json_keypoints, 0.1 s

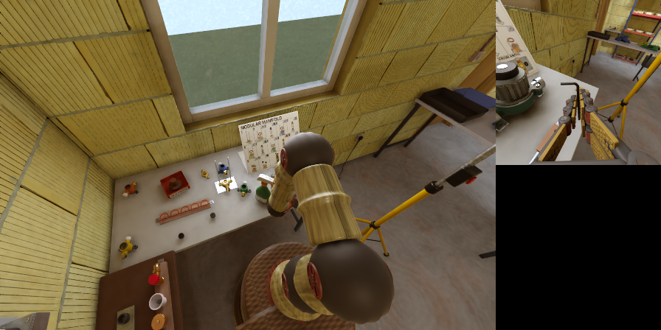R 386 -314 104, 29 -85 -44, -89 -40 20, 4. Base. Camera 44 161 946, 57 -23 -79, -38 -93 0
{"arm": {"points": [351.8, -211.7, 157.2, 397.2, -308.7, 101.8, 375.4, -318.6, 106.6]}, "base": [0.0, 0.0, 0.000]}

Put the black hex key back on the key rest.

{"arm": {"points": [349.9, -253.0, 181.1, 378.0, -341.9, 105.0, 359.6, -348.7, 108.7]}, "base": [0.0, 0.2, 0.000]}
